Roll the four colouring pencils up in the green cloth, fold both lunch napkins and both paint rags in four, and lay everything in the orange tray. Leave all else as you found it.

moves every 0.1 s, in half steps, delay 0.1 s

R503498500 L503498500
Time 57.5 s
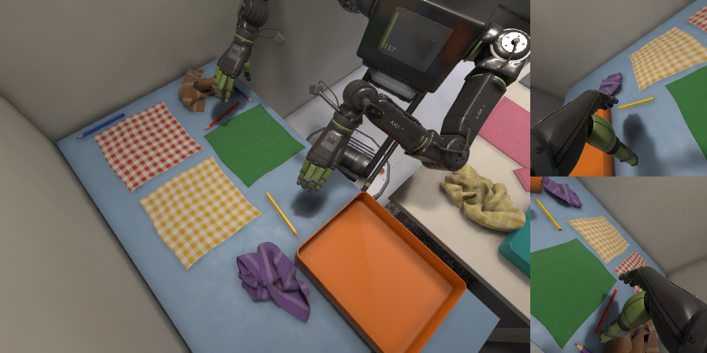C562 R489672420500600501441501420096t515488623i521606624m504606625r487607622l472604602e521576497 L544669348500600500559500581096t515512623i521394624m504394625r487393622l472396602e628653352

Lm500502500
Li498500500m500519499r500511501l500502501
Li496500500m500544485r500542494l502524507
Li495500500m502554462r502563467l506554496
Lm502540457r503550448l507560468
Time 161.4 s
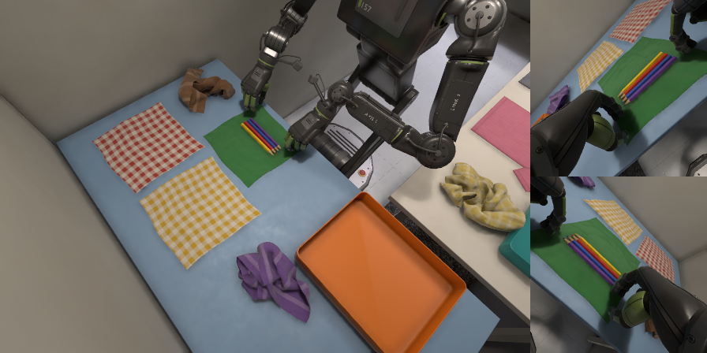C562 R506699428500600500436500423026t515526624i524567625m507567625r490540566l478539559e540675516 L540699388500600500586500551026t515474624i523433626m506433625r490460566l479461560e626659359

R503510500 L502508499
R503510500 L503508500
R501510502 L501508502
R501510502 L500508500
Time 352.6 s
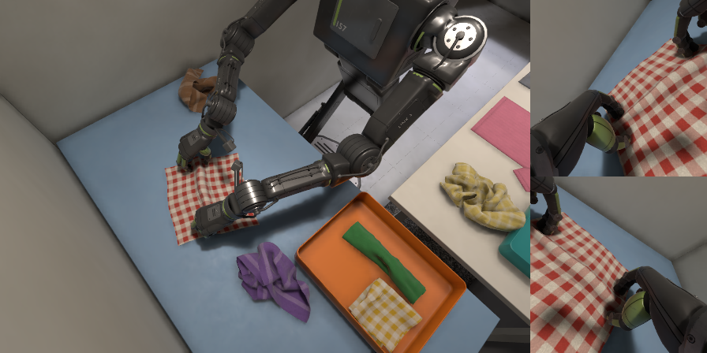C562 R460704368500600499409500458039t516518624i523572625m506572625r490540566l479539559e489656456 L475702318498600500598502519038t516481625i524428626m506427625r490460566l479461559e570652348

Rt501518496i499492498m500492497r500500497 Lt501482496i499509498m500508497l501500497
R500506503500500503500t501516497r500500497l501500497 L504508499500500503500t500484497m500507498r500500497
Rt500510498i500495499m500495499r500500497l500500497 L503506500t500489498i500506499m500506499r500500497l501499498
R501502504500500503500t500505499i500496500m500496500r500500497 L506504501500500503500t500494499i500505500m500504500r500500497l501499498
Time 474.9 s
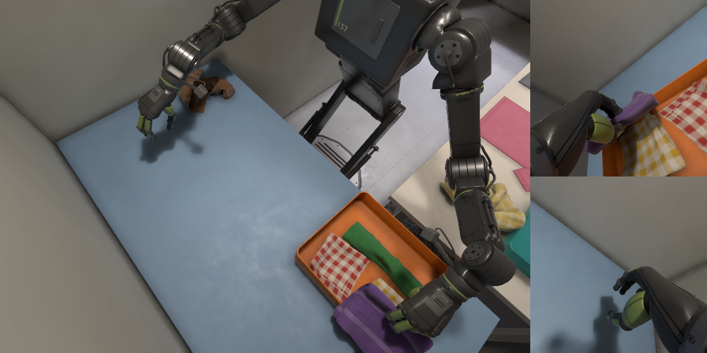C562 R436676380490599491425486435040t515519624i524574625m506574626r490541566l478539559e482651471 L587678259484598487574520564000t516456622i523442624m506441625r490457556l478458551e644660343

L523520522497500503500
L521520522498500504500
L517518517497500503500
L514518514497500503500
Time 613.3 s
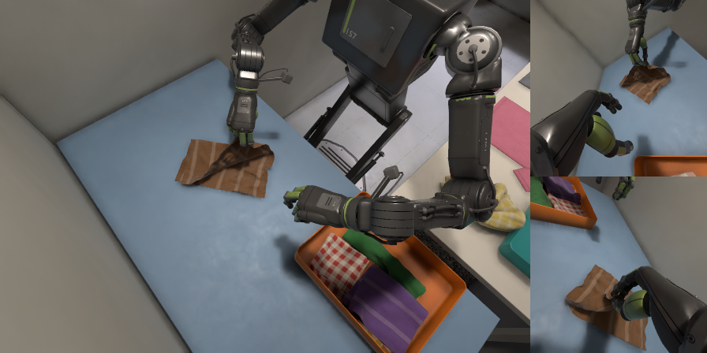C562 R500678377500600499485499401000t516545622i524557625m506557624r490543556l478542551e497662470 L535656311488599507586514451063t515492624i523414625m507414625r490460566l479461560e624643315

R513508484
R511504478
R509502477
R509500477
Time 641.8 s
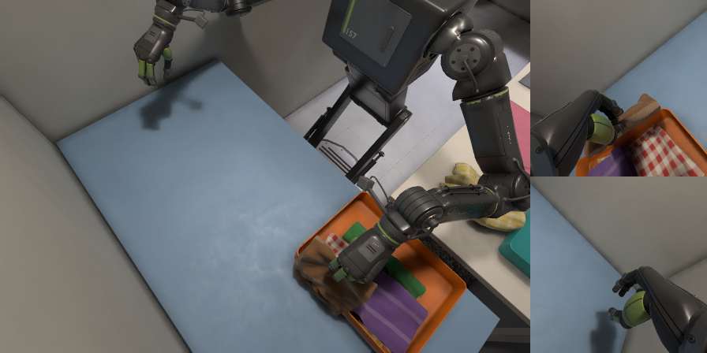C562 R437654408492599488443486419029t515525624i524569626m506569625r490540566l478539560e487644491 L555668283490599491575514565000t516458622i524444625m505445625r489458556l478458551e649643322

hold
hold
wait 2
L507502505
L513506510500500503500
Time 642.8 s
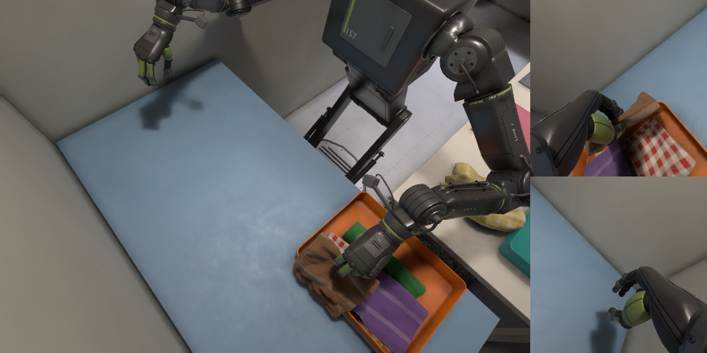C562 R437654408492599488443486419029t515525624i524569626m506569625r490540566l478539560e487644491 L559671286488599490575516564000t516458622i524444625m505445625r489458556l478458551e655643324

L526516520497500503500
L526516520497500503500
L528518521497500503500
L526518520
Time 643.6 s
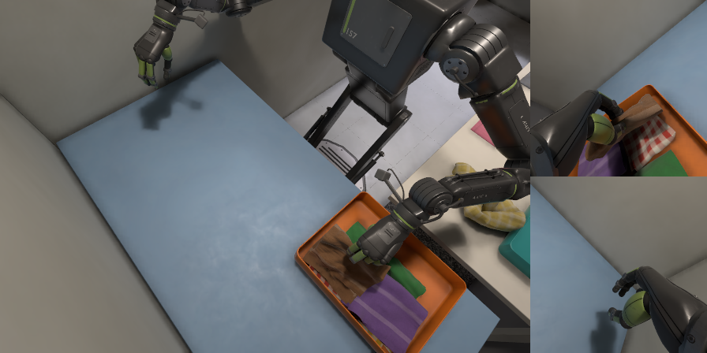C562 R437654408492599488443486419029t515525624i524569626m506569625r490540566l478539560e487644491 L570680294484598487574521564000t516458622i524444625m507445625r489458556l478458551e669641334

L521522516
L520524518498500501500
L520524518
L520524518
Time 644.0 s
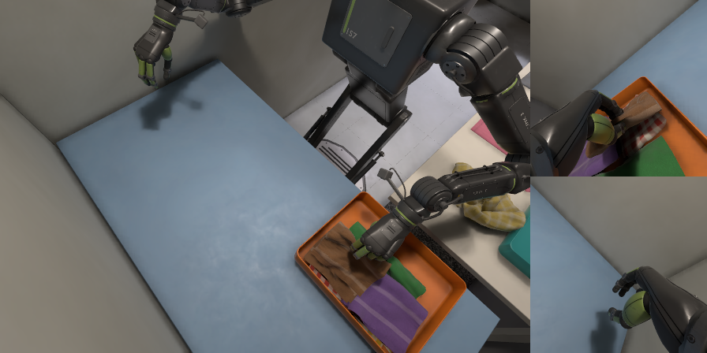C562 R437654408492599488443486419029t515525624i524569626m506569625r490540566l478539560e487644491 L574686297483598486574522564000t516458622i524444625m507445625r489458556l478458551e674643340

L517518514
L512512511
L505506506
hold
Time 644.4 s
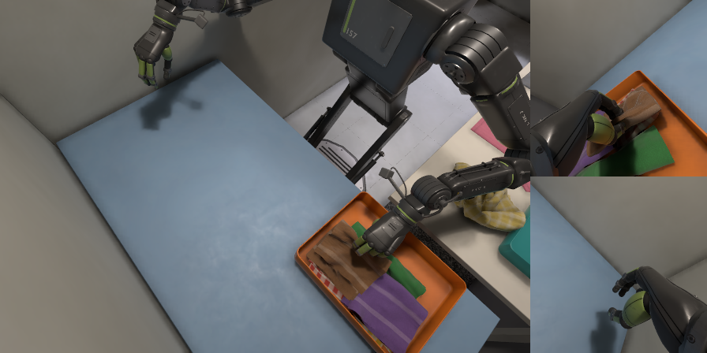C562 R437654408492599488443486419029t515525624i524569626m506569625r490540566l478539560e487644491 L577689300483598486574522564000t516458622i524444625m507445625r489458556l478458551e676644344

hold
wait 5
L498500501498500501500
L496502498
L495504497497500503500
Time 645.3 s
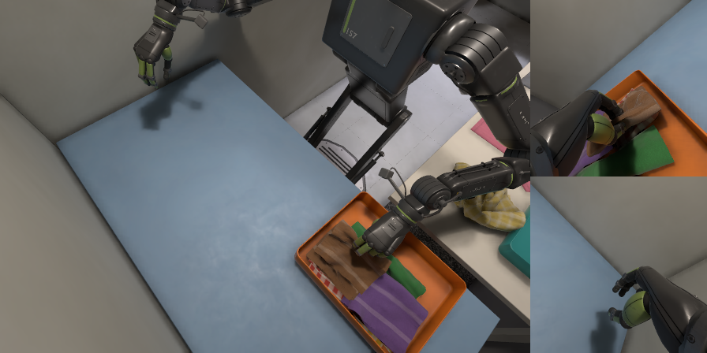C562 R437654408492599488443486419029t515525624i524569626m506569625r490540566l478539560e487644491 L577690300483597485574522563000t516458622i524444625m507445625r489458556l478458551e676644345

L492504496498500504500
L492502496498500504500
L493502495
L493504495497500503500
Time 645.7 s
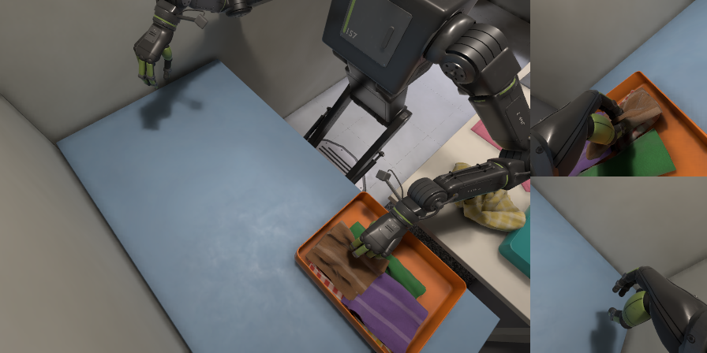C562 R437654408492599488443486419029t515525624i524569626m506569625r490540566l478539560e487644491 L575691299481597484573525563000t516458622i524444625m507445625r489458556l478458551e675647345

L493504495
L495504497
L496502498498500501500
hold
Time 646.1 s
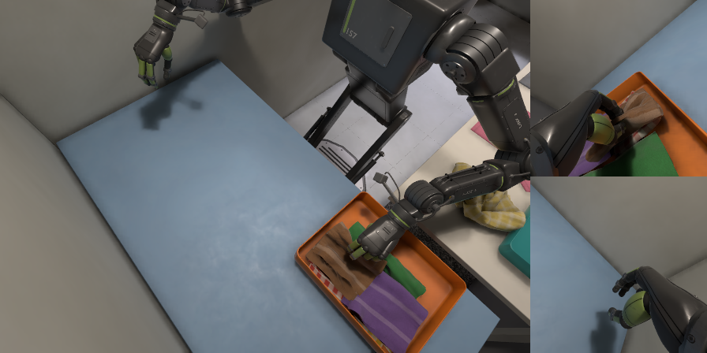C562 R437654408492599488443486419029t515525624i524569626m506569625r490540566l478539560e487644491 L573692298480596483573526563000t516458622i524444625m507445625r489458556l478458551e673648345

hold
hold
L503498503498500504500
L505498503497500505500
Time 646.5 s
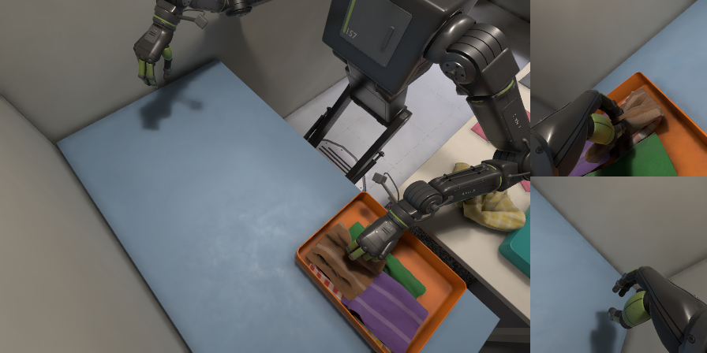C562 R437654408492599488443486419029t515525624i524569626m506569625r490540566l478539560e487644491 L573692297479596482573528563000t516458622i524444625m507445625r489458556l478458551e673649346

L507498505495500507500
L508496506494500508500
L509496508494500508500
L509498508492500506500
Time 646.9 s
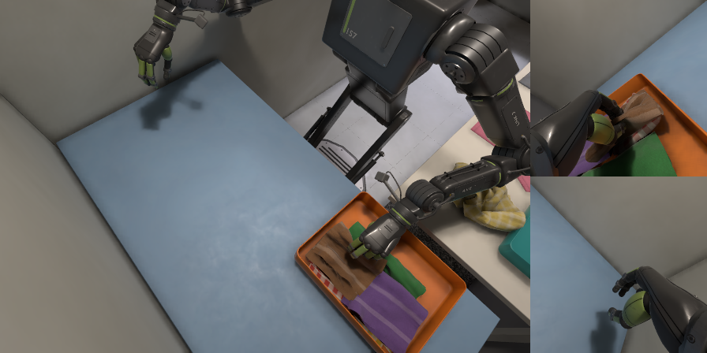C562 R437654408492599488443486419029t515525624i524569626m506569625r490540566l478539560e487644491 L574692298474594478571534561000t516458622i524444625m507445625r489458556l478458551e675650350

L509498508492500506500
L508498506494500508500
L507498505495500507500
L507500505r500499500
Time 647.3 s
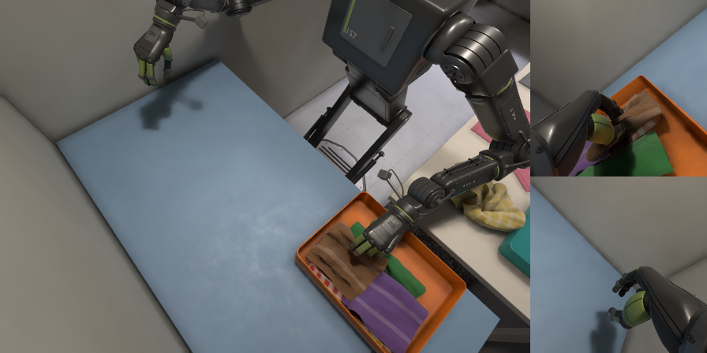C562 R437654408492599488443486419029t515525624i524569626m506569625r490540566l478539560e487644491 L575692300469591473569541559000t516458622i524444625m507445625r489458556l478458551e677652357

L503498503498500501500t501487495i498508497m499507496r500500502l500501501
Lt499500500i499500499m499499499r500501503l501501503
L500496500t499508502i500495500m500494500r500502507l501502507
Lt499510502i500494501m500494501r500501505l501501504
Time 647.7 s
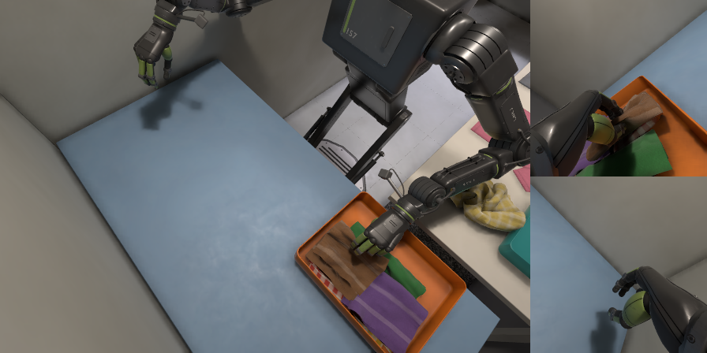C562 R437654408492599488443486419029t515525624i524569626m506569625r490540566l478539560e487644491 L576692300468591472569542559001t516459623i524443625m506444624r490458559l478459553e677653359

Lt499509502i500495501m500495501
Lt500508500i500494500m500494500r500500502l500500502
L503496503i500496500
L505494503t500504500i500496500m500496500r500500502
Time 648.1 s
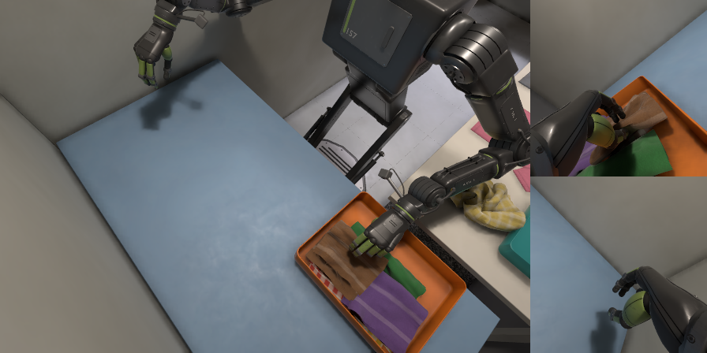C562 R437654408492599488443486419029t515525624i524569626m506569625r490540566l478539560e487644491 L576691300468591472569542559019t515470624i524436625m506436625r490459564l478460557e677652359

L507494505t500505500i500495500m500495500r500500502l501500501
L509492508i500496500
L512488511t500502500r500501501l501500501
L513484513
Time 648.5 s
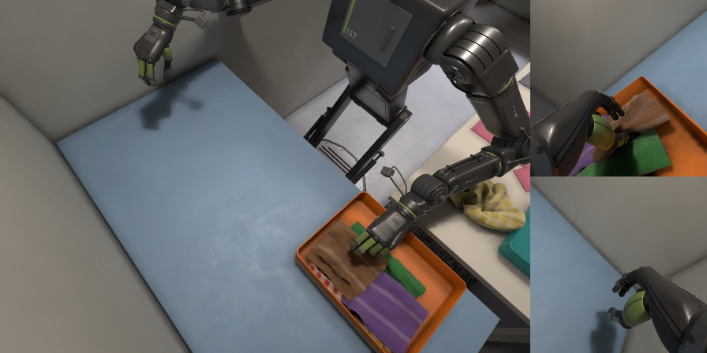C562 R437654408492599488443486419029t515525624i524569626m506569625r490540566l478539560e487644491 L577690301468591472569542559030t515476624i524431625m506431625r490459566l479461559e679651360

L514478511
L513472510
L509466508
L505460506
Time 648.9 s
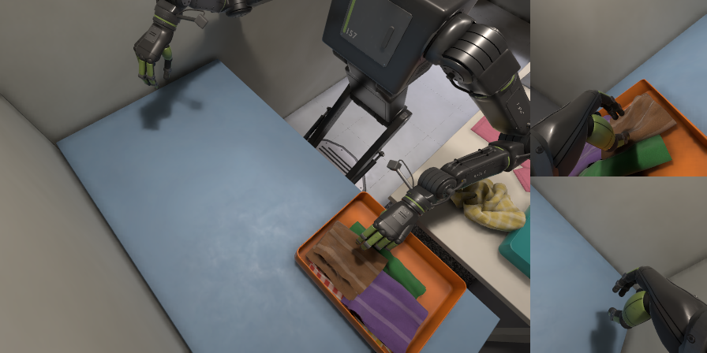C562 R437654408492599488443486419029t515525624i524569626m506569625r490540566l478539560e487644491 L580685304468591473569542559030t515476624i524431625m506430625r490460566l479461559e682648361

L500452500505500496500
L497448497506500492500e505458447
L496466498
L497488500502500499500
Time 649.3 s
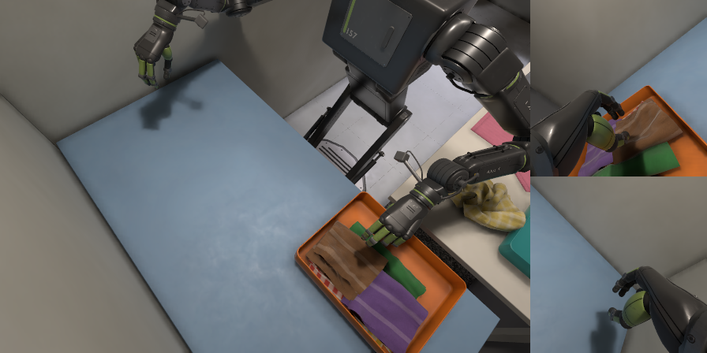C562 R437654408492599488443486419029t515525624i524569626m506569625r490540566l478539560e487644491 L580675304471592475570538560030t515476624i524431625m506430625r490460566l479461559e684642355

hold
hold
L489488496502502499500t500506500i500494500m500495500
L475476492503504495500t500515500i500485500m500485500
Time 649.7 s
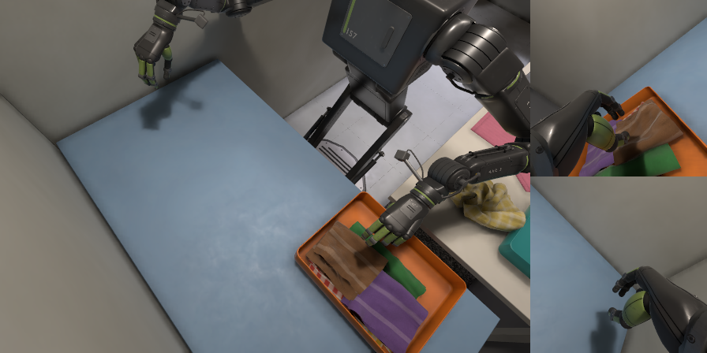C562 R437654408492599488443486419029t515525624i524569626m506569625r490540566l478539560e487645491 L580674304472593476571537560030t515476624i524430625m506430625r490460566l479461559e684640353

L459464487506504492500
L446456485508506491500
L446456490506506492500e452446407
L452464495505504493500e457440422
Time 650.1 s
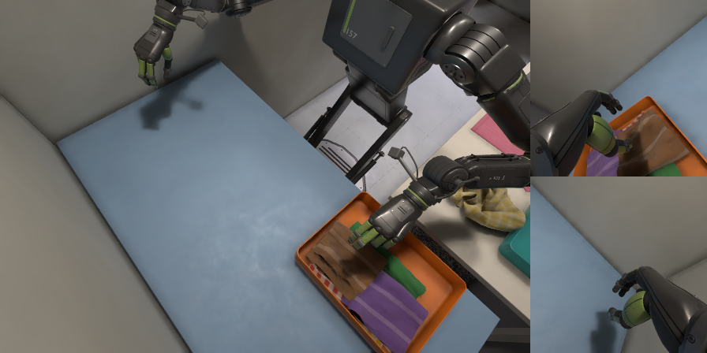C562 R437654408492599488443486419029t515525624i524569626m506569625r490540566l478539560e487644491 L570666301476595481575530559059t515490624i524416625m506416625r490460566l479461559e677634337

L456470500505502496500
L455474506505502496500e447516463
L452476514503506495500e438554478
R501498502 L444480520502508496500
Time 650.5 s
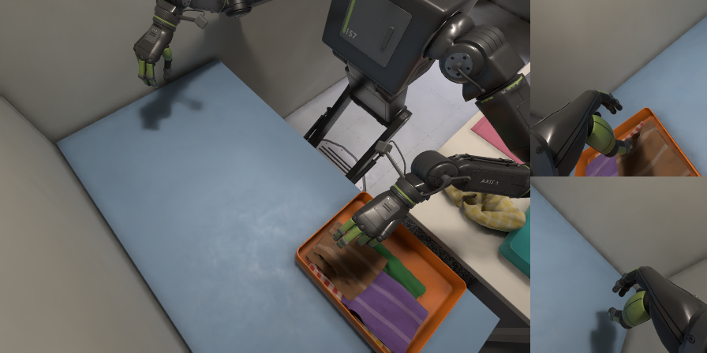C562 R437654408492599488443486419029t515525624i524569626m506569625r490540566l478539560e487644491 L560661301481597485577524558060t515491624i524416625m506415625r490460566l479461559e666628324

L436484529503510497500
L432488537503510497500
L432488537500510497500
L434488539500508497500
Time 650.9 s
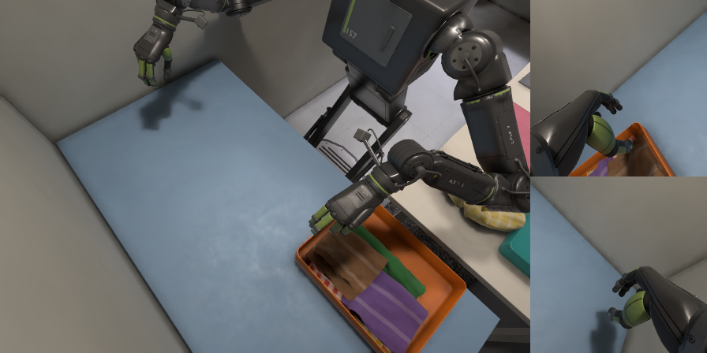C562 R437654408492599488443486419029t515525624i524569626m506569625r490540566l478539560e487644491 L546658308483598489582521553060t515491624i524416625m506415625r490460566l479461559e649641320

L435490538502508499500
L435490538502508499500
L435492538502506499500
L435492538502506499500
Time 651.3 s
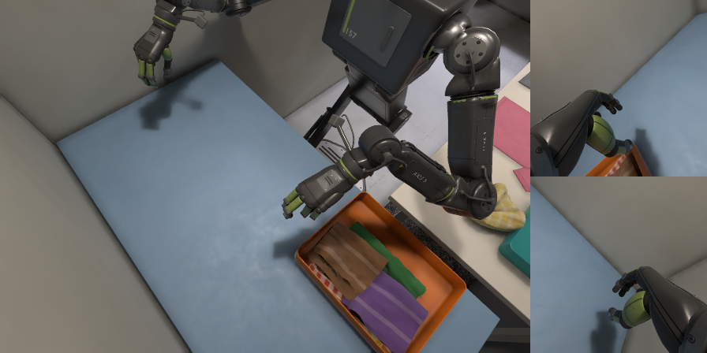C562 R437654408492599488443486419029t515525624i524569626m506569625r490540566l478539560e487644491 L530657316484598491586518548060t515491624i524416625m506415625r490460566l479461559e629648319

L435490538502508499500
L435490538502508499500
L437492536500508497500
L435492538502508499500
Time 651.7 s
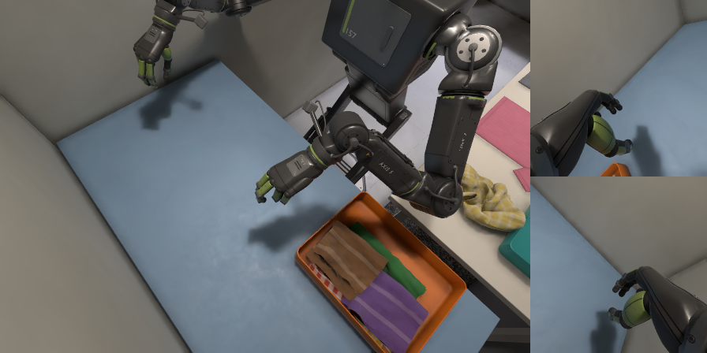C562 R436654408492599488443486419029t515525624i524569626m506569625r490540566l478539560e487644491 L516655325486599493589516543060t515491624i524416625m506415625r490460566l479461559e611649320

L435490538502508499500
L444492533502506499500
L458494524502504499500
L476494515
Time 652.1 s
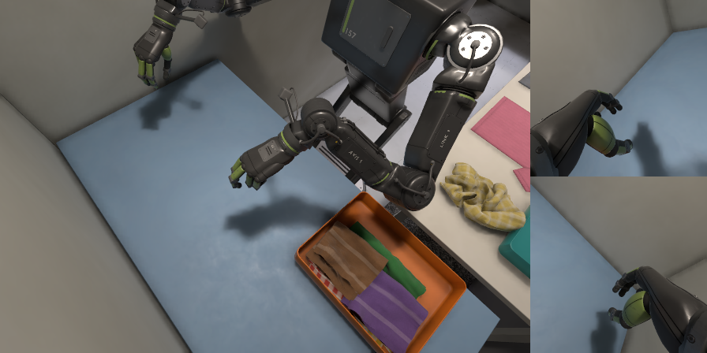C562 R436654408492599488443486419029t515525624i524569626m506569625r490540566l478539560e487644491 L502654332487599494591514539060t515491624i524416625m506415625r490460566l479461559e595648324

L492496506500502500500
hold
hold
hold
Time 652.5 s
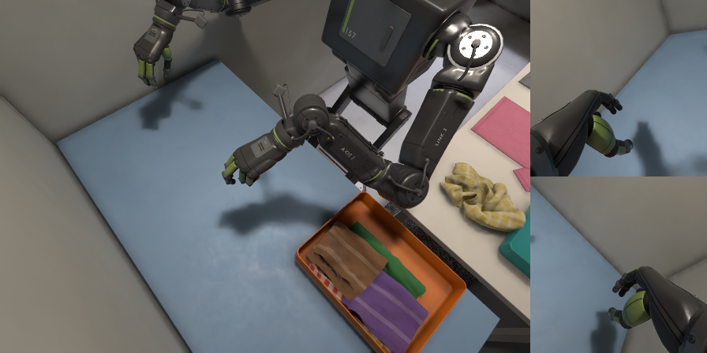C562 R437654408492599488443486419029t515525624i524569626m506569625r490540566l478539560e487644491 L499654334488599495592513538060t515491624i524416625m506415625r490460566l479461559e591647325

hold
L506498498
hold
hold
hold
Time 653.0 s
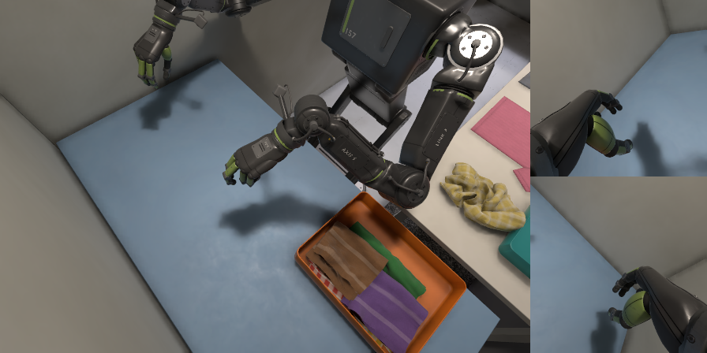C562 R436654408492599488443486419029t515525624i524569626m506569625r490540566l478539560e487644491 L500654334488599495592513538060t515491624i524416625m506415625r490460566l479461559e592647325

hold
hold
hold
hold
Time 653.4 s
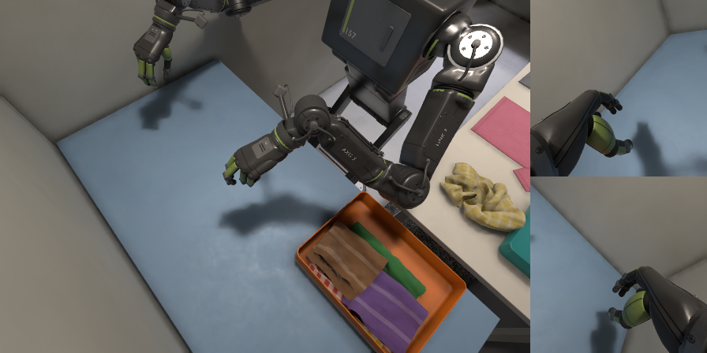C562 R436654408492599488443486419029t515525624i524569626m506569625r490540566l478539560e487644491 L500654334488599495592513538060t515491624i524416625m506415625r490460566l479461559e592647325

hold
hold
hold
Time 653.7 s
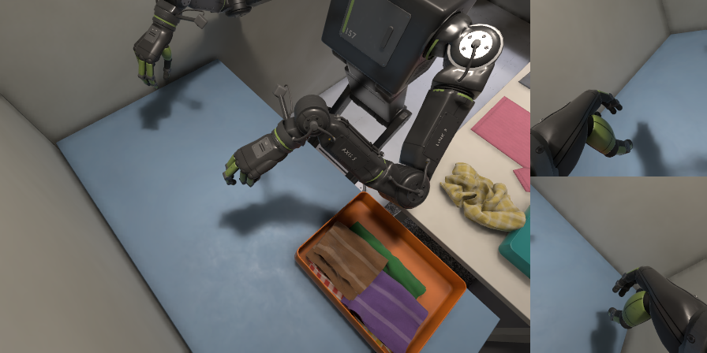C562 R436654408492599488443486419029t515525624i524569626m506569625r490540566l478539560e487644491 L500654334488599495592513538060t515491624i524416625m506415625r490460566l479461559e592647325

hold
hold
hold
hold
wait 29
done
